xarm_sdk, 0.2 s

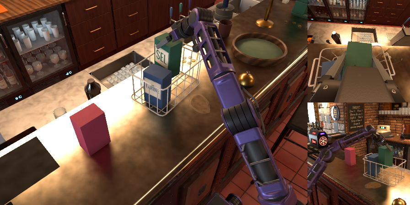R 720 -174 244, 71 -6 -70, -7 -100 1, 70. Camera 85 501 797, 52 -49 -70, -69 -72 -1
arm.set_servo_cartesian([720.0, -173.6, 243.8, 179.0, -45.5, -3.5])
arm.set_gripper_position(744)

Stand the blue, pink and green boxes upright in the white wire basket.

arm.set_servo_cartesian([731.3, -163.7, 205.0, 179.1, -44.0, -3.1])
arm.set_gripper_position(615)
